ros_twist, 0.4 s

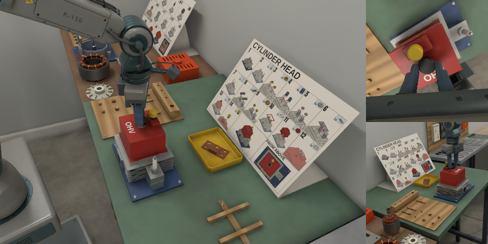R 441 -97 975, 0 -1 -100, -57 -82 0, 28. Base. Camera 188 -606 1454, 46 59 -66, 81 -58 5

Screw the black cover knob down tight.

twist: {linear: {x: 0.003, y: 0.004, z: 0.000}, angular: {x: -0.02, y: 0.01, z: -0.49}}
gripper: {position: 0.043}
cmd_vel: {linear: {x: 0.000, y: 0.000}, angular: {z: 0.000}}
